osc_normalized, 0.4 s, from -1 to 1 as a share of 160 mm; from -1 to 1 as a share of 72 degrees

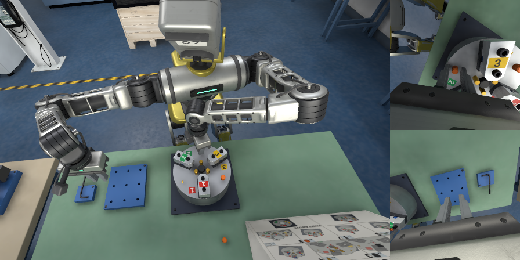R 290 -401 182, 0 -1 -100, -17 -99 0, 20. L 226 -63 108, 0 0 -100, 99 10 0, 25. Base. Camera 603 -133 757, -58 9 -81, 23 97 -6

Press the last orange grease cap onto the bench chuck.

[0.000, 0.000, 0.000, 0.000, 0.000, 0.000, 0.63, -0.001, 0.001, 0.004, -0.003, 0.000, -0.003, 0.45, 0.000, 0.000, 0.000]
